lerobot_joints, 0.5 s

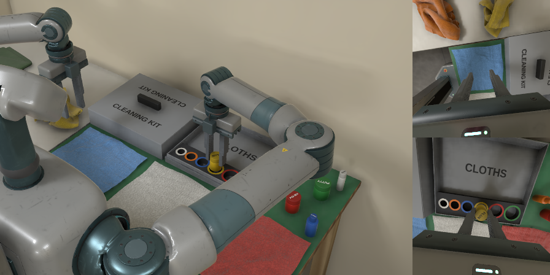R joints 93 18 -95 92 92 -85 74, 615 -22 67, 0 0 -100, 1 -100 0, 34. L joints 106 69 -89 129 105 -99 -29, 441 352 188, 0 -1 -100, 100 0 0, 49. Torso joints 621. Base. Camera -268 -618 1048, 62 44 -65, 58 -81 0
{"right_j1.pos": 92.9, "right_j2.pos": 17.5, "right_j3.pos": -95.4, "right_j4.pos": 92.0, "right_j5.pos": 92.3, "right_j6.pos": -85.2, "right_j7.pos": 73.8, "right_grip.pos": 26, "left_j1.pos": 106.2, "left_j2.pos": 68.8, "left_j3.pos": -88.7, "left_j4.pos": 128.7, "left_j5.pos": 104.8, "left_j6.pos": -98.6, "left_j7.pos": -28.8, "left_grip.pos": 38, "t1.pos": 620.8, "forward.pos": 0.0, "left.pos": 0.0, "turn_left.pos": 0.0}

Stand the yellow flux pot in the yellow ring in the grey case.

{"right_j1.pos": 91.7, "right_j2.pos": 17.4, "right_j3.pos": -95.9, "right_j4.pos": 91.7, "right_j5.pos": 91.2, "right_j6.pos": -84.4, "right_j7.pos": 73.8, "right_grip.pos": 22, "left_j1.pos": 106.2, "left_j2.pos": 68.8, "left_j3.pos": -88.7, "left_j4.pos": 128.7, "left_j5.pos": 104.7, "left_j6.pos": -98.6, "left_j7.pos": -28.8, "left_grip.pos": 38, "t1.pos": 620.8, "forward.pos": 0.0, "left.pos": 0.0, "turn_left.pos": 0.0}
